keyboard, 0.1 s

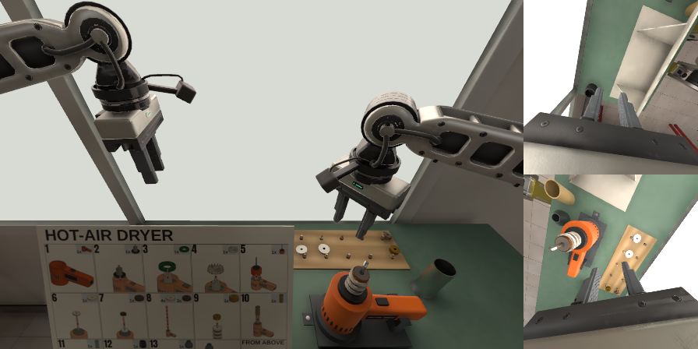R 170 320 266, 0 100 -1, -61 1 79, 39. L -198 228 311, 0 100 0, 8 0 -100, 28. Base. Head 9 37. Camera 1359, 0 61 80, 100 0 0

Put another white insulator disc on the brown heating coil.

R> d1 f21 w11 q3
